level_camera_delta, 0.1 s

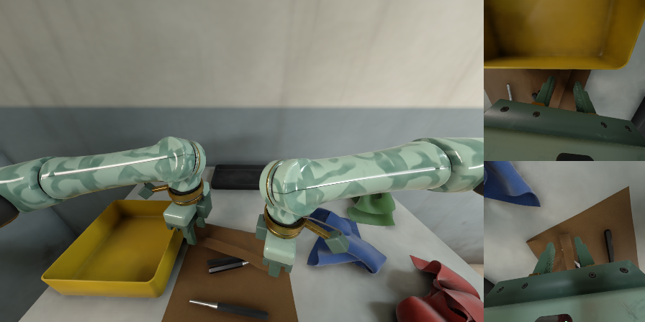R 73 365 186, 0 100 0, -29 0 -96, 39. L -114 361 252, 0 100 0, 25 0 97, 38. Base. Head 0 32. Camera 1244, 0 52 85, 100 0 0

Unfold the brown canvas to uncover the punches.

R500510499500500500497 L500511500500500500497 B500500500 E499500
